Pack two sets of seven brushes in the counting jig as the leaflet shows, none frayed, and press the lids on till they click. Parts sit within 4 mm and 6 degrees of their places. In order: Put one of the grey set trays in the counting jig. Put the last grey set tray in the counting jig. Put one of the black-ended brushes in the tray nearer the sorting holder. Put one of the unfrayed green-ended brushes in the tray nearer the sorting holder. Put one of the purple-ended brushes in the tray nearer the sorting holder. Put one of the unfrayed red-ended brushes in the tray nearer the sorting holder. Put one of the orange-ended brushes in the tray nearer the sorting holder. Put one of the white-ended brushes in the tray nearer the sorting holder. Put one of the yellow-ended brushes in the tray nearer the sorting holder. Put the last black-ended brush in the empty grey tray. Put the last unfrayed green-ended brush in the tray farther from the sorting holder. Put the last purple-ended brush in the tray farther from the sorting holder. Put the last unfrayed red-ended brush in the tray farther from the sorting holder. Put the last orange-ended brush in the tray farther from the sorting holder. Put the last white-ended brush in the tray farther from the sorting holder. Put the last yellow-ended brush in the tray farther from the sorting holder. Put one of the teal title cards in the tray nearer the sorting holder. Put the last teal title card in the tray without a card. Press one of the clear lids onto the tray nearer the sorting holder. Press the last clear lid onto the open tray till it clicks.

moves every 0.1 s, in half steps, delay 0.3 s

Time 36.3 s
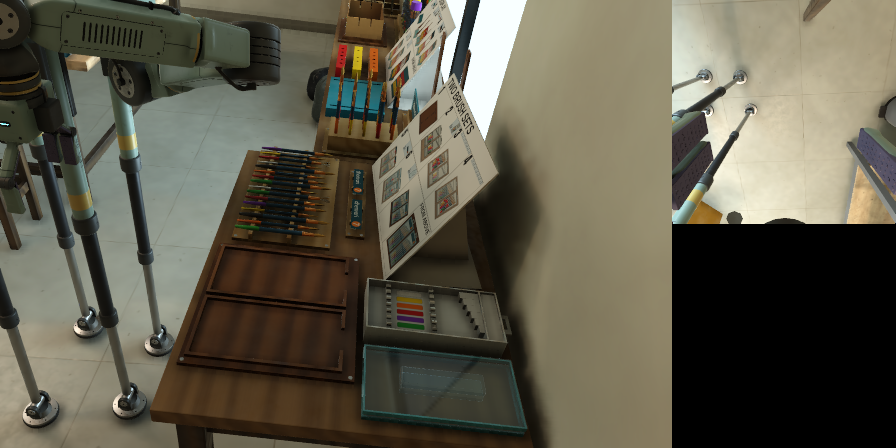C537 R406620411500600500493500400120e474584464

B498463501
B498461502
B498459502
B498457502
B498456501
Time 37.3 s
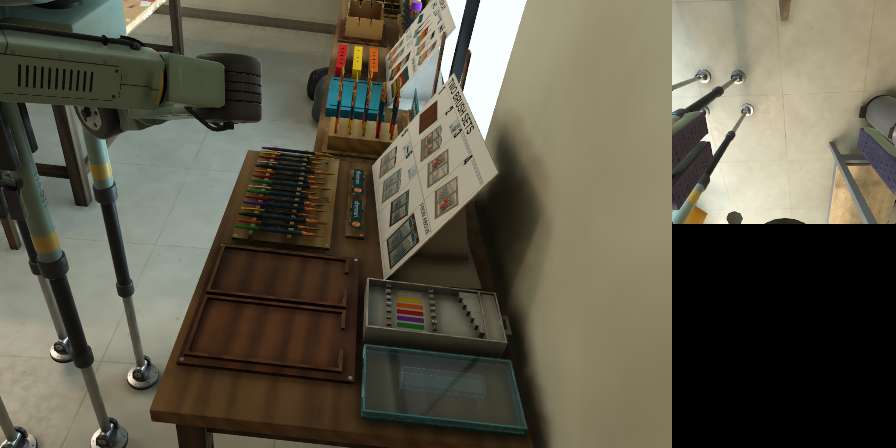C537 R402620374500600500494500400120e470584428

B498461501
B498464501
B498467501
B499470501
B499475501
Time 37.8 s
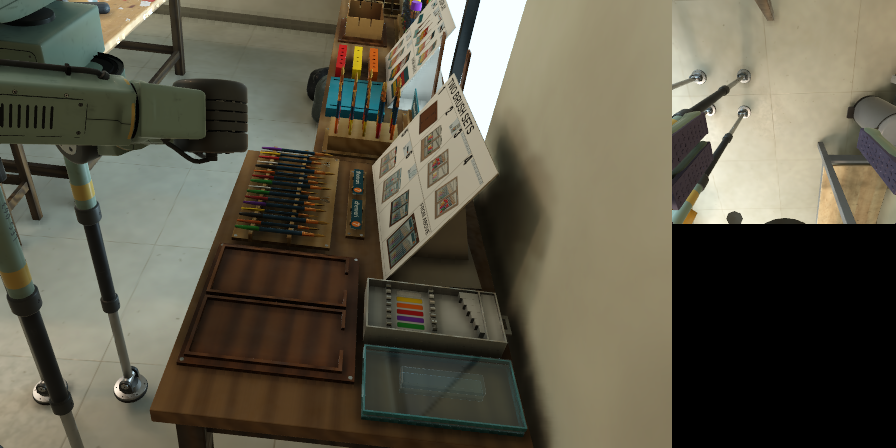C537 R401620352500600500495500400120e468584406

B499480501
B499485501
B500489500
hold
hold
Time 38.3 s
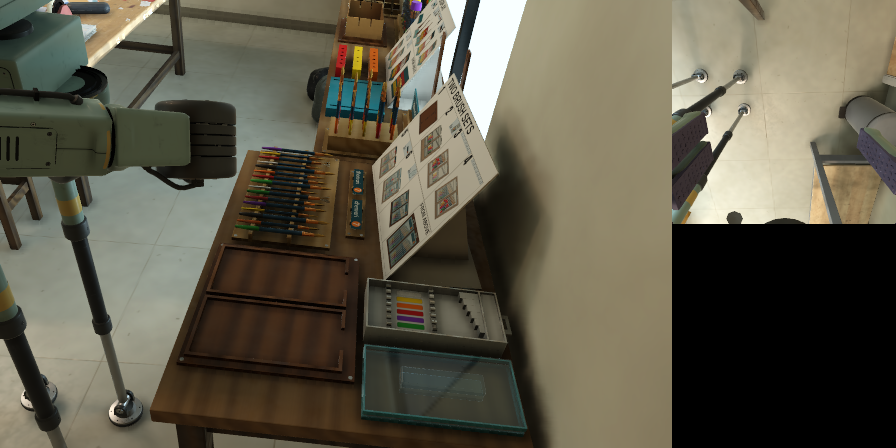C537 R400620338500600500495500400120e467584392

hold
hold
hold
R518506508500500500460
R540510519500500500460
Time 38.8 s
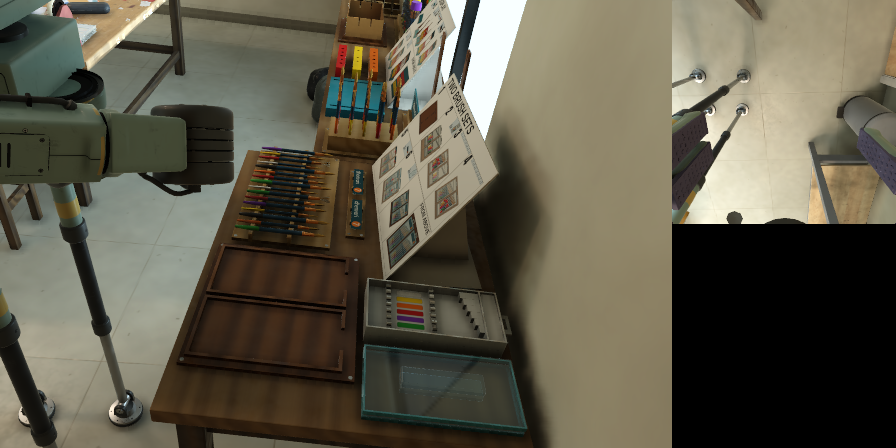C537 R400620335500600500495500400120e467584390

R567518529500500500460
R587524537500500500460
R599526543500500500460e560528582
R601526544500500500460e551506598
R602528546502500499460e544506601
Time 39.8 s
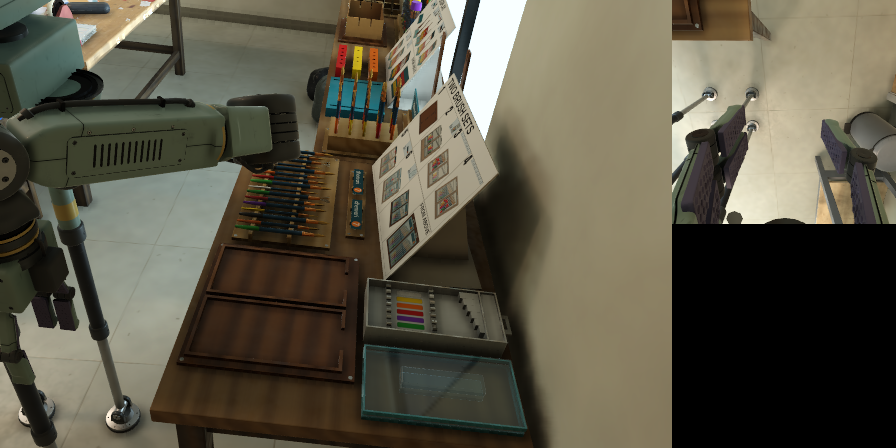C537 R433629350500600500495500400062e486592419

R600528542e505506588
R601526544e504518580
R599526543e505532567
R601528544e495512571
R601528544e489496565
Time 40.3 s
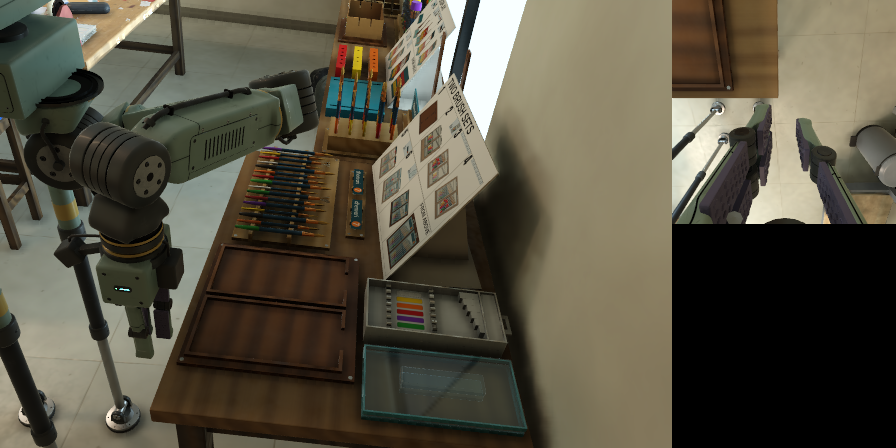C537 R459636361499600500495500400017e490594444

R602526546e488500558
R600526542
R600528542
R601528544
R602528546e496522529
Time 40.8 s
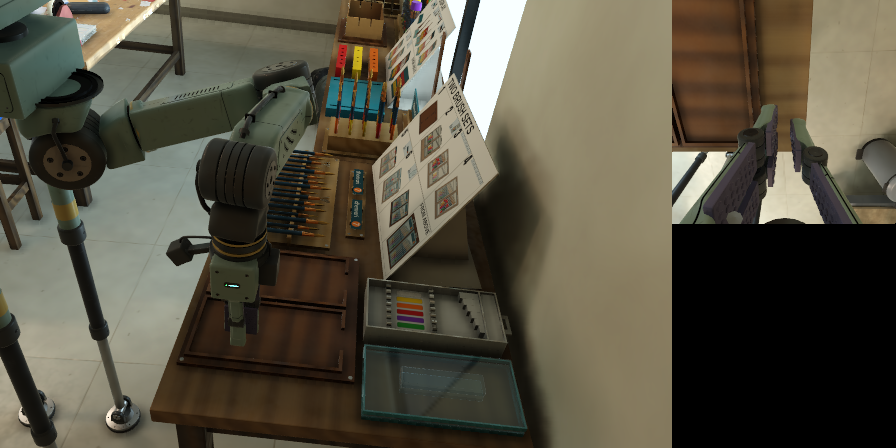C537 R485643372499600500495500400011e489598462

R599526543e497516520
R603526543e498516516
R600526540e501520508
R599528543e501516504
R601528544
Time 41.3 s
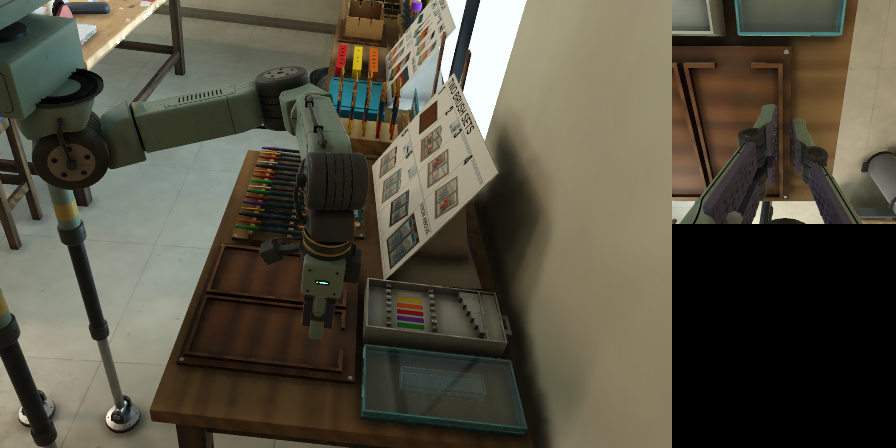C537 R512650384499600500495500400011e488604470

R598526541
R587524537
R572520530
R550512519
R532506511e503496490
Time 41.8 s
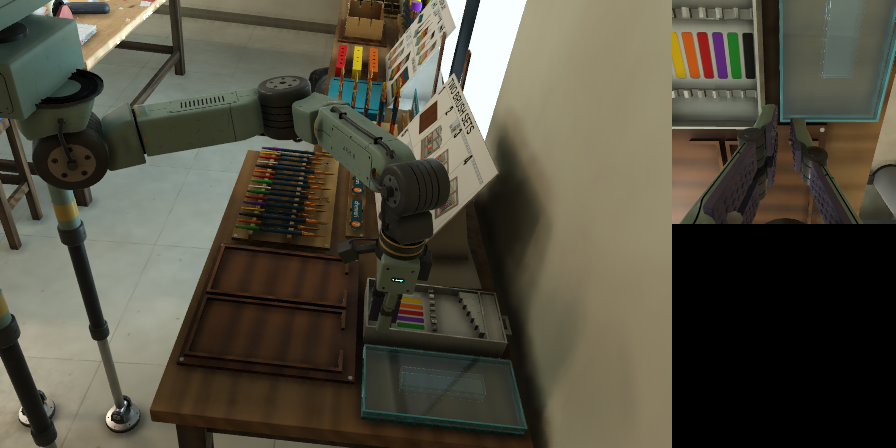C537 R538657395499600500495500400011e489609470

R514504503
R507500502
R502500499
hold
hold
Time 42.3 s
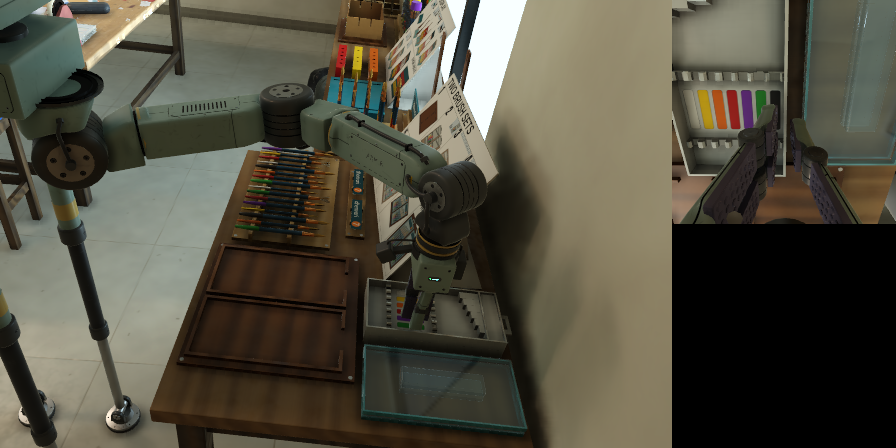C537 R550660400499600500495500400011e490611467

hold
R499518498
R499534498
R499540498
R500532500
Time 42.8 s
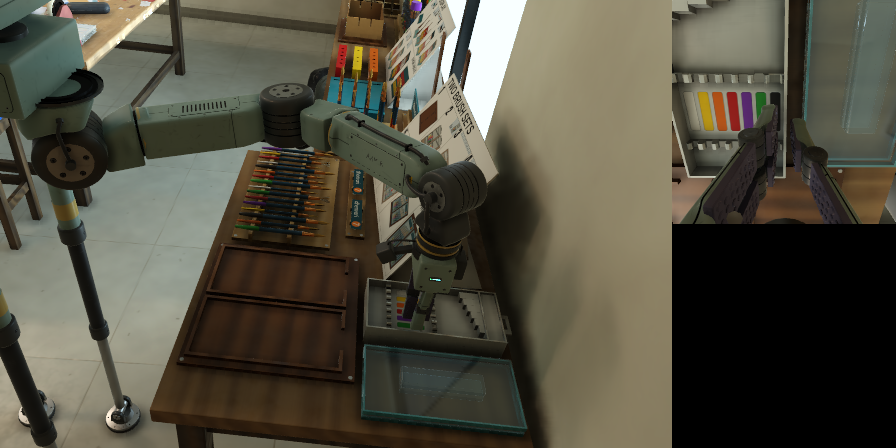C537 R550660400500600500495500400011e490611467

R500518500
R500510500
hold
hold
R500500500500500500489
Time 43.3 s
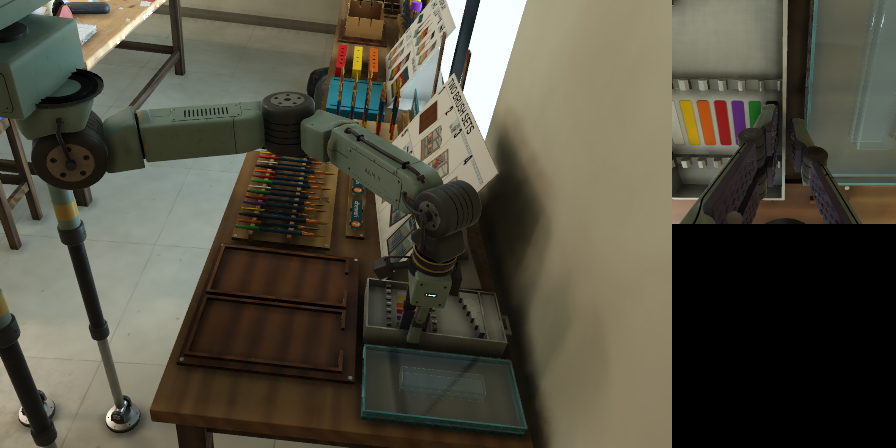C537 R550668400500600500495500400011e490615468

hold
hold
hold
hold
hold
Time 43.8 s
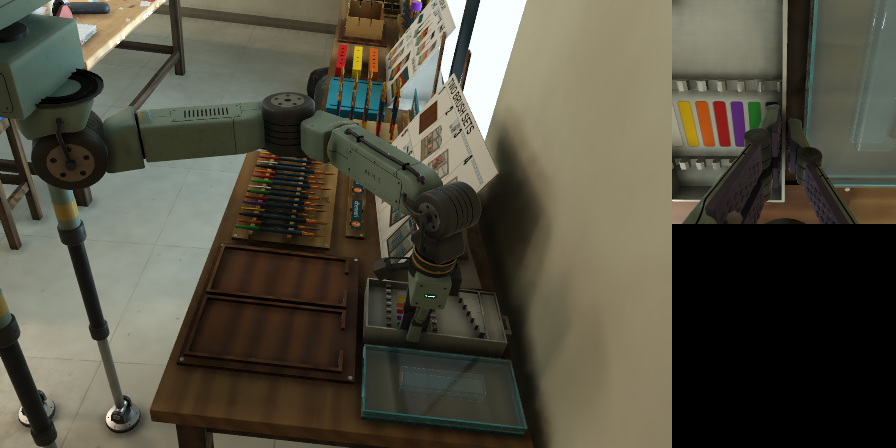C537 R550668400500600500495500400003e490615468

hold
hold
R500496500
R497482499
R492468501
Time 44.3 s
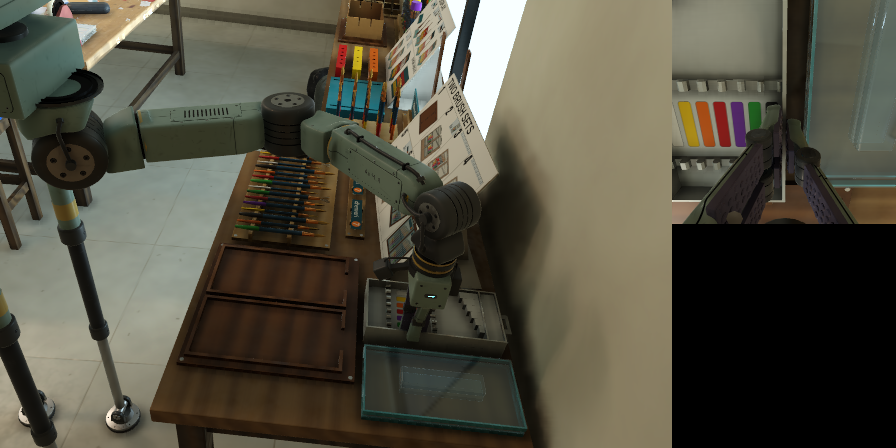C537 R550668400500600500495500400002e490615468

R470468501e491478521
R448480503
R420490504
R401498505e480500553
R390500505e476496554
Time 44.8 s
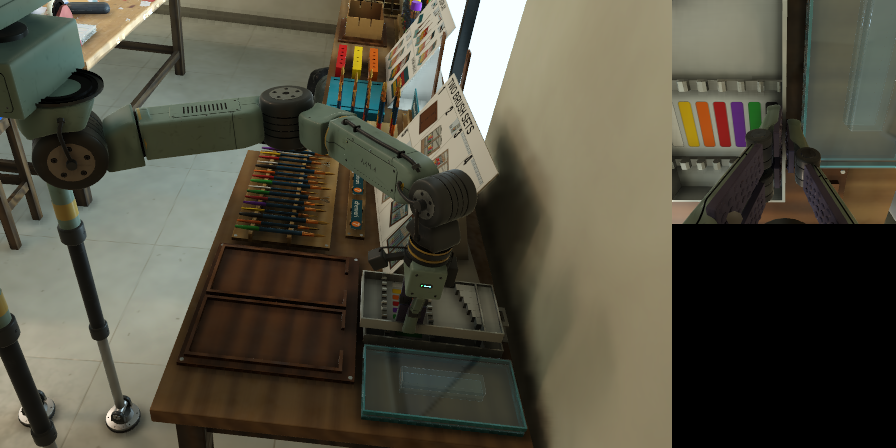C537 R546663400500600500495500400002e490613469

R388500505e477500550
R388500505e478500543
R388500505e479496538
R388500505
R390500505
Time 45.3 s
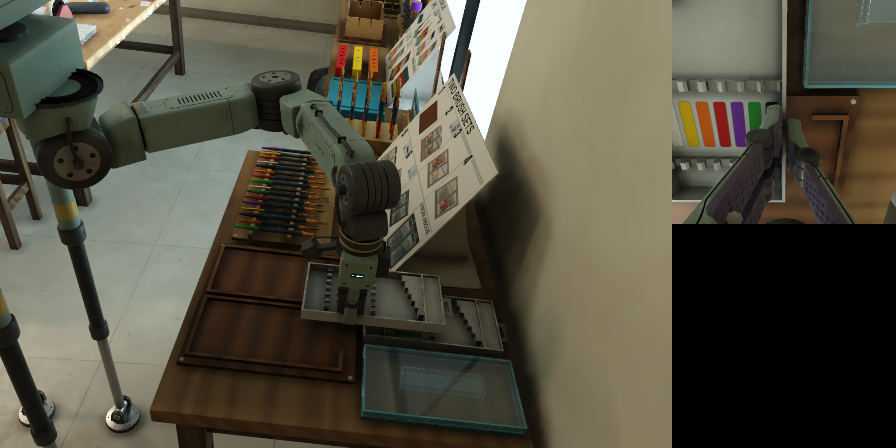C537 R520662401501600500495500400002e484612483

R392502510
R401502522498500501500e474498538
R424504547496498500500
R452504570494500500500
R474506577494500500500
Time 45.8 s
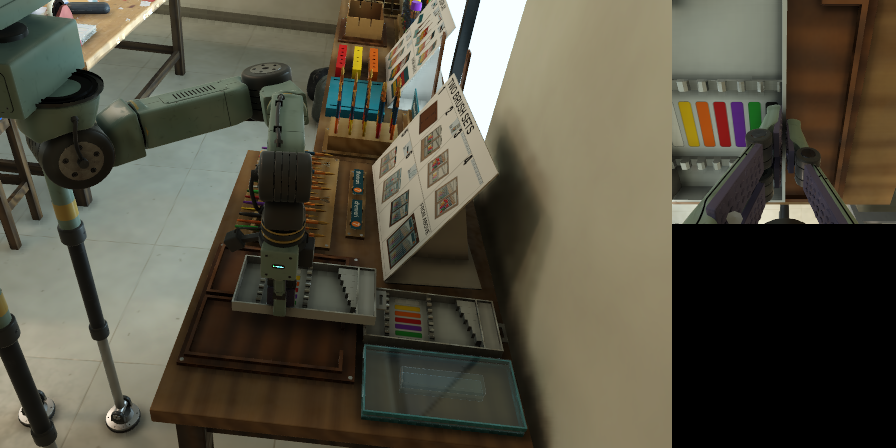C537 R491663404501600500495500400002e479612492

R487506570495500498500
R494510545
R499514524
R501512508
R501508502500500500500
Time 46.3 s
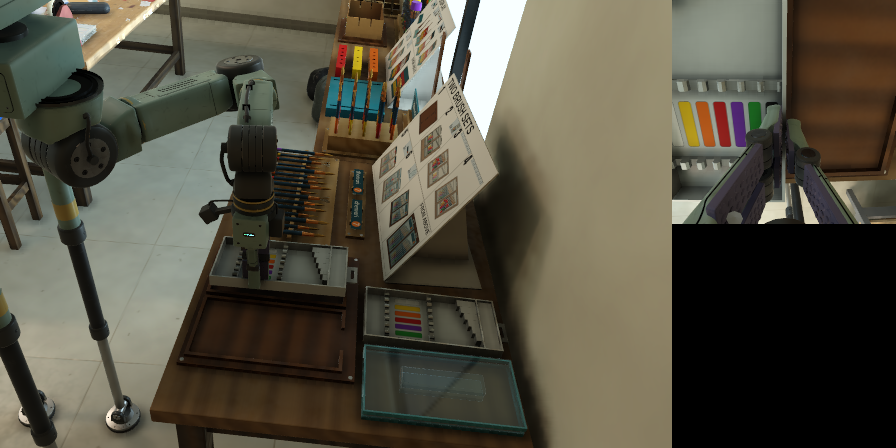C537 R482664420503600494495494400002e464616510

hold
hold
hold
R502508499
R503516501
R499516503
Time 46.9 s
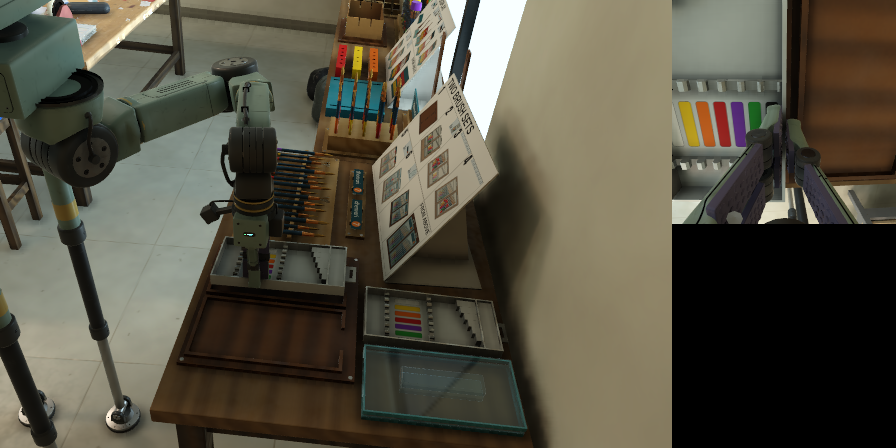C537 R482666422503600494495494400002e461618513

R495508504502500499500
R497506503503500501500
R500508500505500502500
R500510500505500502500
R500510500507500502500
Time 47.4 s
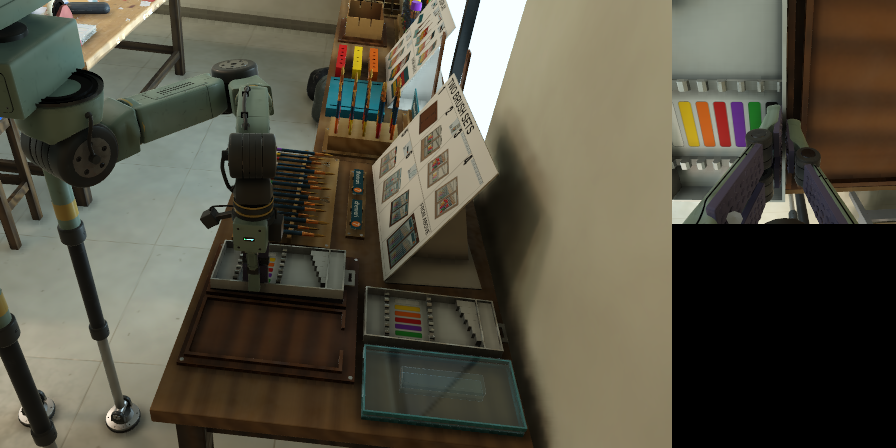C537 R481669422503600495495495400002e460620513

R502508499505500502500
R501506497505500502500
R501504497
hold
R502502499
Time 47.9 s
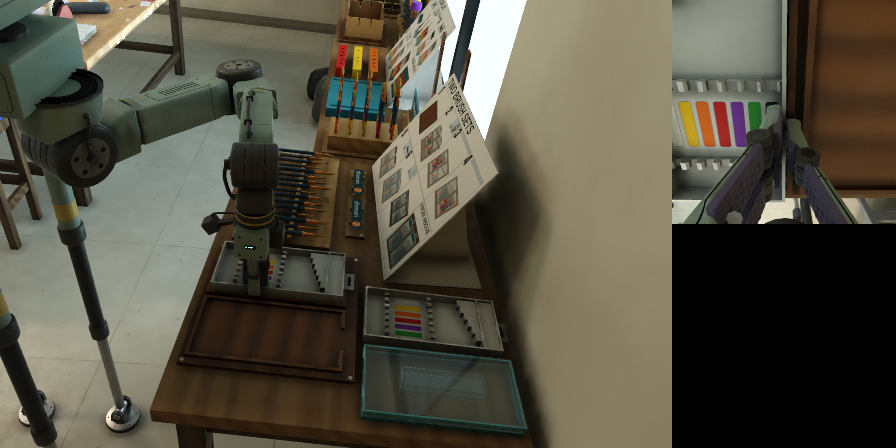C537 R482671422500600500495500400002e463619511

hold
hold
R500502500500500500510
R500502500500500500505
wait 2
R500496500
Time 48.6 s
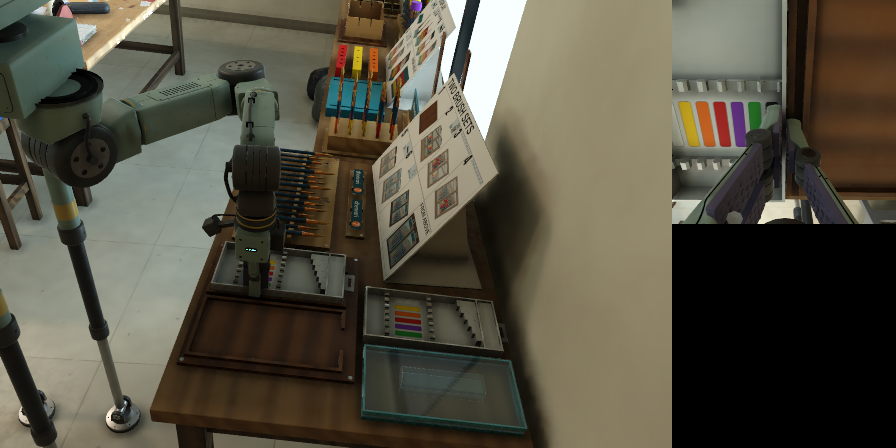C537 R482672422500600501495501400005e464619510

R502480499e500484500
R504462499e502472495
R519458493
R538466487
R569482479
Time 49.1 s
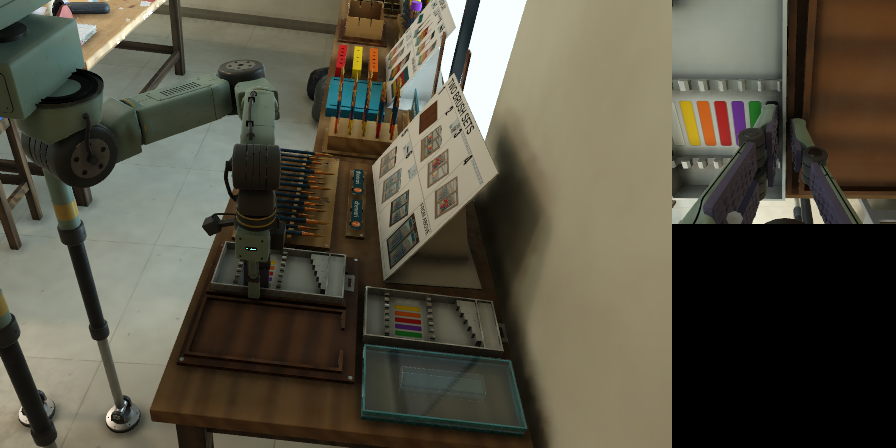C537 R482670422500600500495500400011e464618510

R592494472
R603500468e545498450
R605500465e543492446
R608500464e543494445
R609500466e541496441
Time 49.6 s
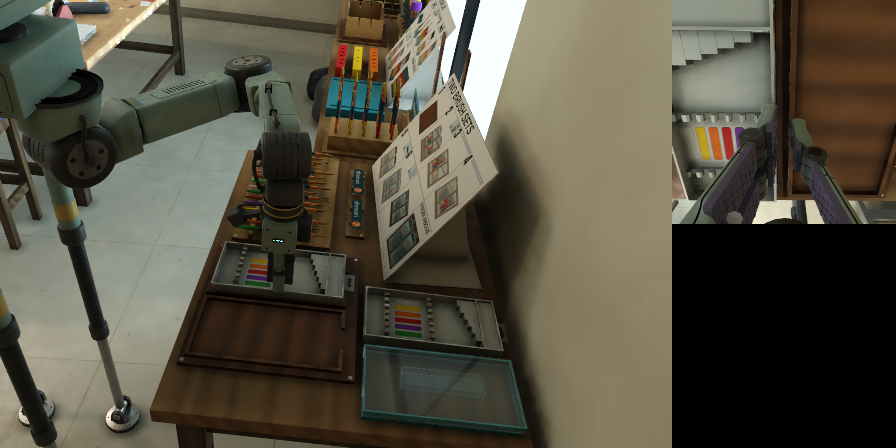C537 R495663418499600501495501400011e470614503

R607502466e539500440
R607502466e539500431
R609500466e535498430
R607500466499502496500e535500424
R593502470e526500434
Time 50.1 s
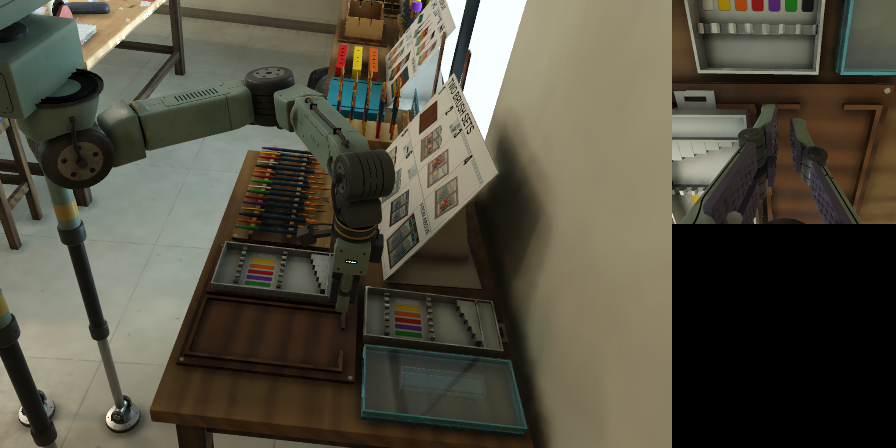C537 R523663409499600501495500400011e482613488

R572508476e520500443
R546514486
R524518495
R508514499
R502508499
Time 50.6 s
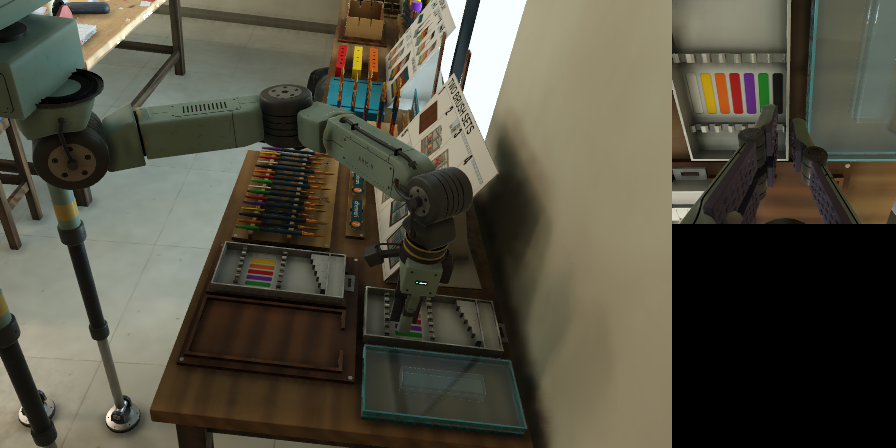C537 R547664401499600500494500400011e490613470

hold
hold
hold
R500516500
R500532500
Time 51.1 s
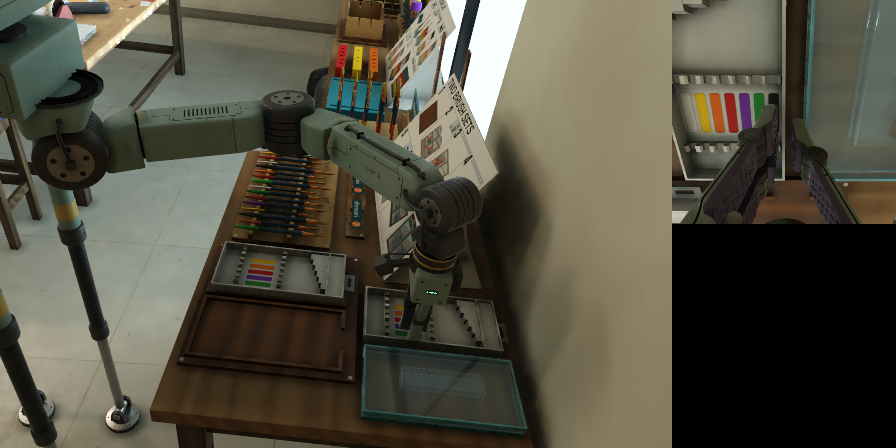C537 R550667400500600500494500400011e490614468

R500536500
R500526500
R500514500
R500508500
hold
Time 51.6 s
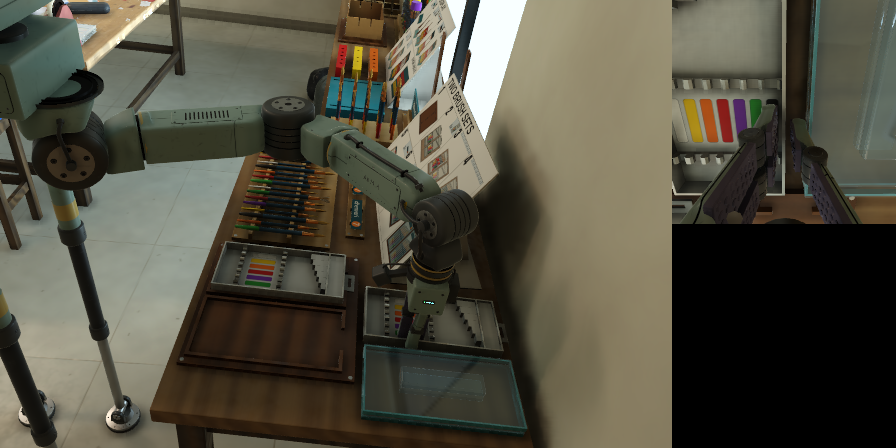C537 R550672400500600500494500400011e490617468

hold
R500500500500500500489
hold
hold
hold
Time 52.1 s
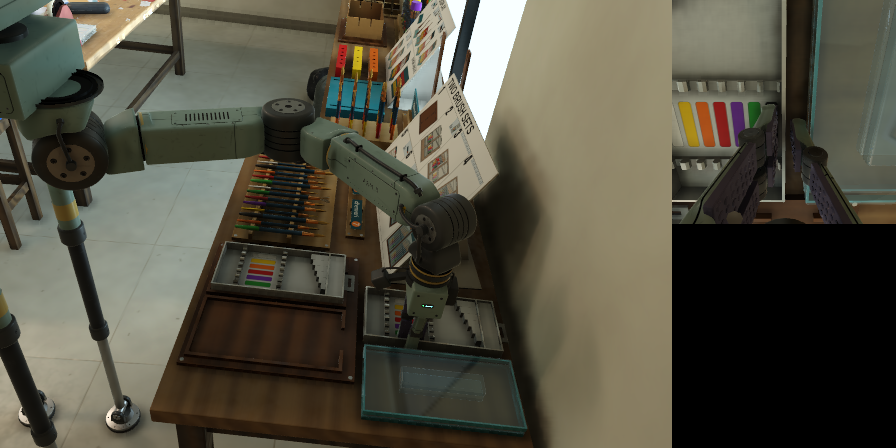C537 R550674400500600500494500400011e490618468

R500488500
R500468500
R496450500e498470501
R486448497
R464460495
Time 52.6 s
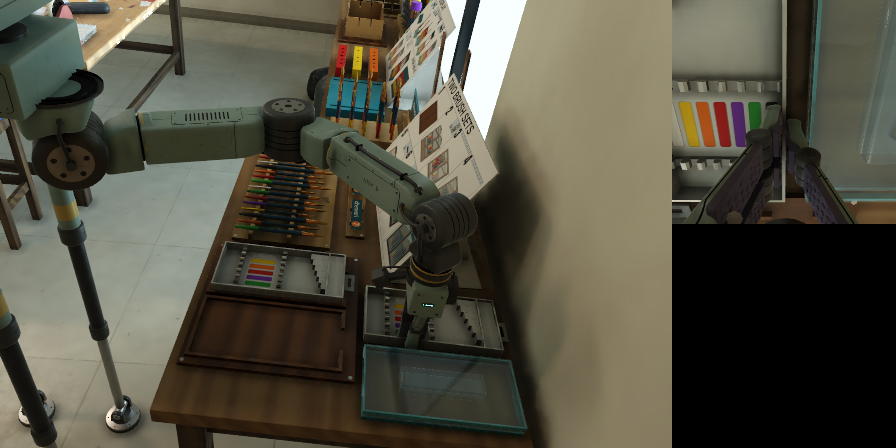C537 R550672400500600500494500400002e490618468

R433480488498498501500
R407494483497498499500e483498545
R395502479e484496541
R386502478498500501500
R386502478496500501500
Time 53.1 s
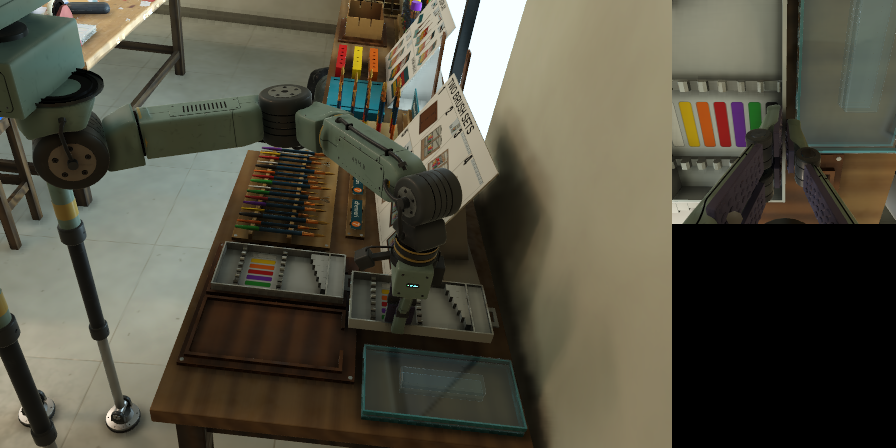C537 R540663398501600499495499400002e489613472

R386502478e490502523
R386502478496500501500e492500518
R385502476e497500508
R386502478498500501500e499498503
R393504480498500501500e501496497
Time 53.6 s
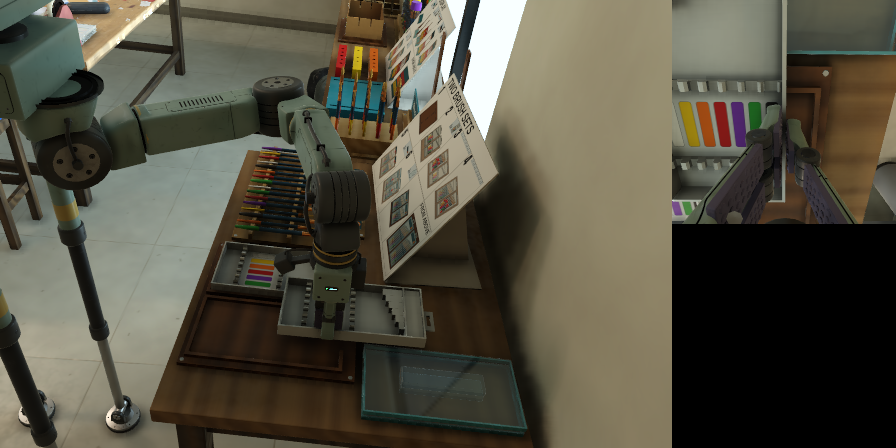C537 R511663393502600497495497400002e485613481

R407502481
R430506485498500501500
R460512492498500501500
R483514496
R495510498
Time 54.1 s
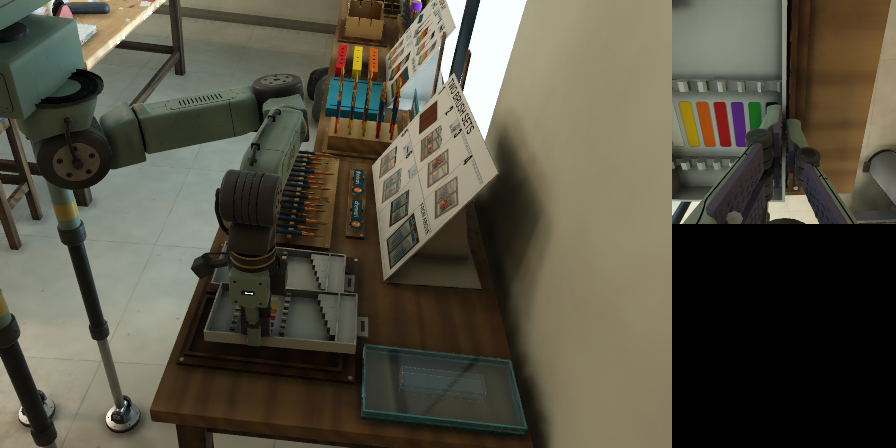C537 R484664388503600495495495400002e485612481

hold
hold
R500500500
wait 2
R500508500
R498516501
R497514503
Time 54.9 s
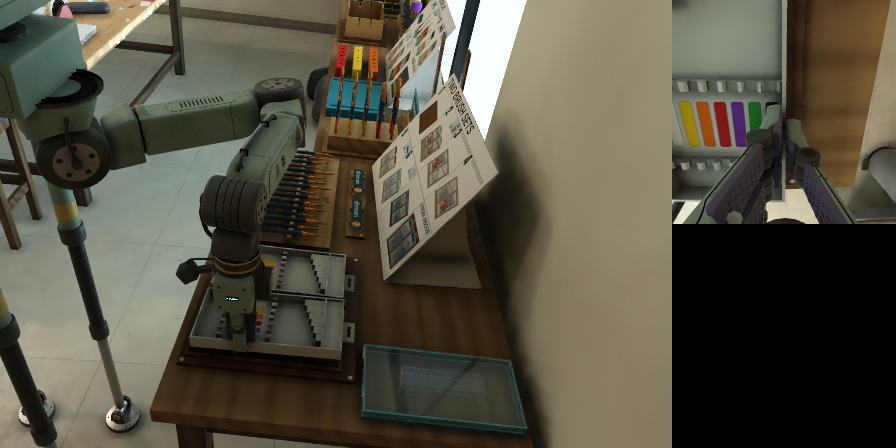C537 R481666387503600494495494400002e486614480

R496508506502500499500
R497506503504500500500
R498510501505500502500
R500510500505500502500
R502510499505500502500
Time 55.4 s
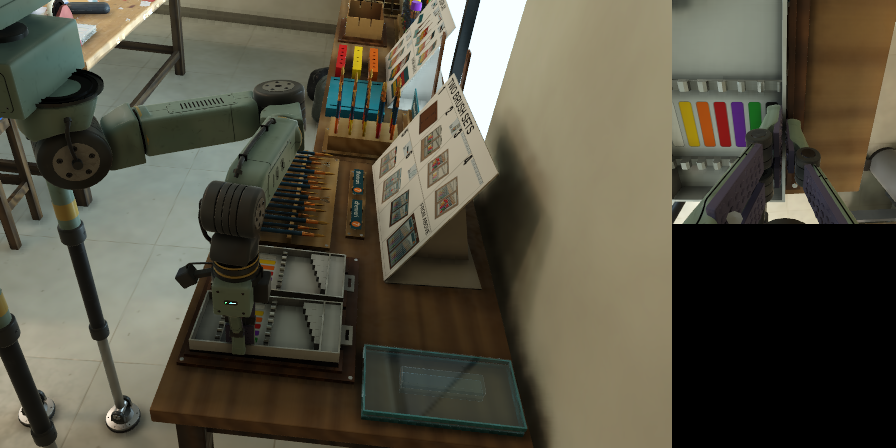C537 R480669387503600495495495400002e485615481

R502508499505500502500
R504508499505500502500
hold
R501502497
hold
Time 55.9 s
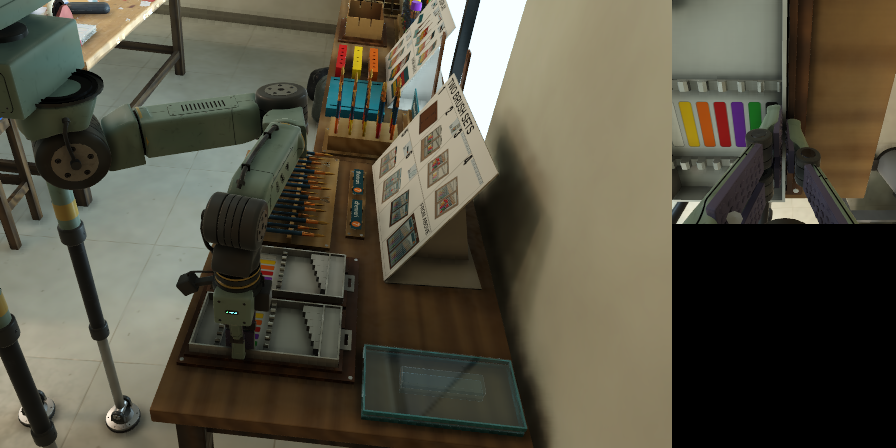C537 R480671387500600499495499400002e487615478

hold
hold
R500502500500500500510
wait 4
R500500500
hold
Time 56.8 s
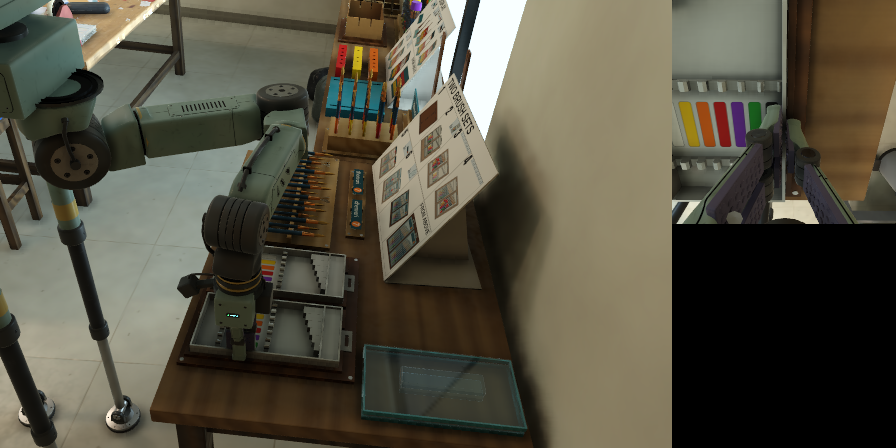C537 R480672387500600500495500400003e487615477

hold
R500490500
R500472500
R500460511500500500495
R501460525e487476527
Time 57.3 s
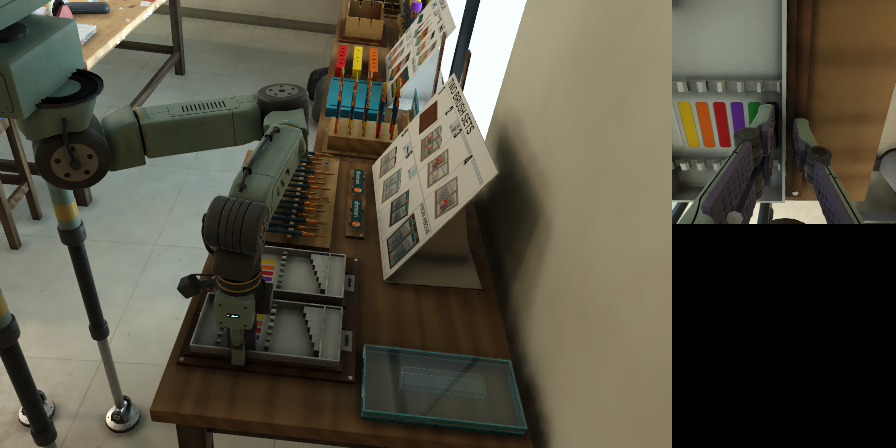C537 R480672387500600500495500400016e487615477

R503470551
R505486578
R504496597
R506500607
R504498608e425514598
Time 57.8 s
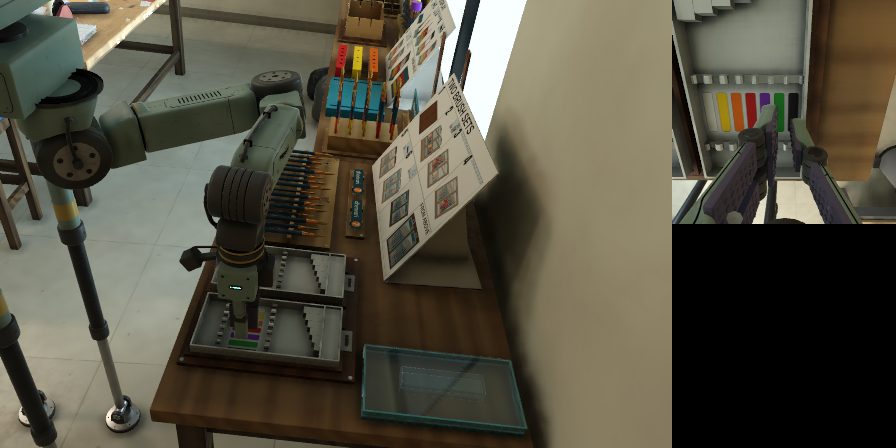C537 R481663394500600500495500400011e485611482

R504500608e416510593
R505498606e413508584
R505500606e400484580
R506498607e395476571
R503500606e397500562
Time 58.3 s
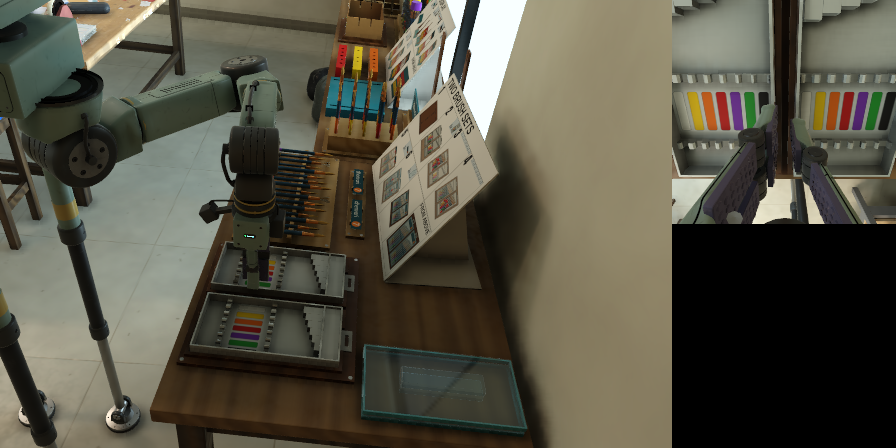C537 R482663422500600500495500400011e467615507

R506498607e400516552
R506500607e401512543
R506498607e399480533
R506498607e400478529
R505500595e421492518
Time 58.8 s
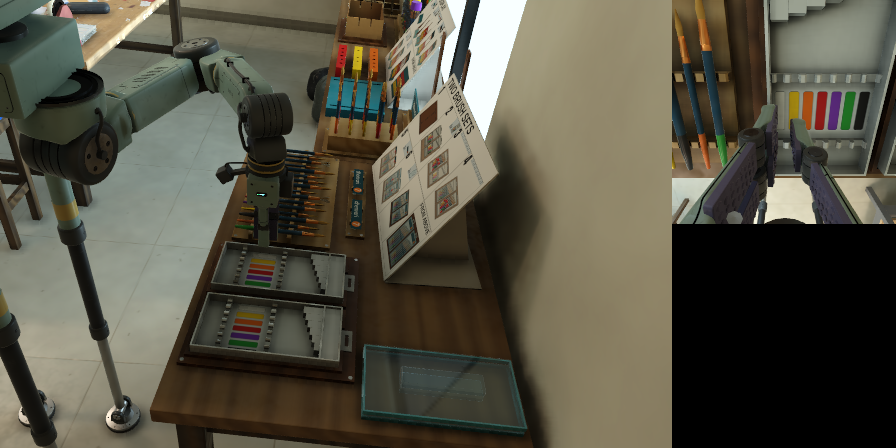C537 R483663449500600500495500400011e440615525

R504508576
R503512551
R501516525
R500514506
R501510502
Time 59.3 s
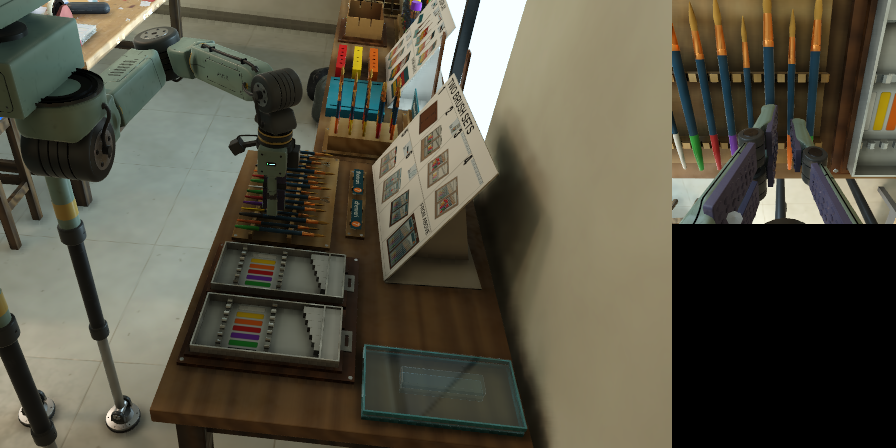C537 R484663473500600500495500400011e418614532

hold
R500502500
hold
hold
hold
R500510500
